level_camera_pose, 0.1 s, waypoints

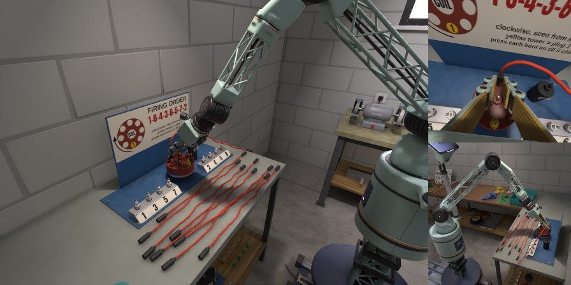R -173 526 910, -53 74 41, 59 -3 81, 15. Base. Camera 661, 1 47 88, 100 -2 0
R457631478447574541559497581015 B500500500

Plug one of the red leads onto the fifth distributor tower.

R457631478449576539558497581000 B501500500
